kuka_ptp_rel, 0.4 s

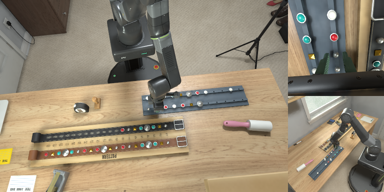R joints -14 51 96 0 34 -68, 522 52 40, 0 0 -100, 99 -12 0, 32. Torso joints 450. Base. Camera 870 -47 928, -43 5 -90, 21 98 -5

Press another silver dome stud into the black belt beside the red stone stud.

PTP_REL {A1 -0.01, A2 0.71, A3 -0.10, A4 -0.02, A5 -0.57, A6 0.02}
